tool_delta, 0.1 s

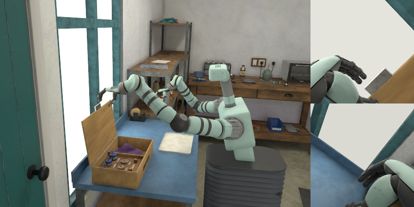R 46 549 1929, -20 95 -22, -97 -17 17, 43, tips 13 12 105, 18 67 105, 3 67 105. L -246 395 1342, -44 89 8, 88 45 -16, 40, tips 12 -13 104, 17 -66 105, 3 -66 105. Base. Camera 758, 1 28 96, 100 -3 0

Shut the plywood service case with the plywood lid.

R500500500500500500501t500500500i500499500m500500500 L503477510501500500501t500500500i500500500m500500500 B500500500
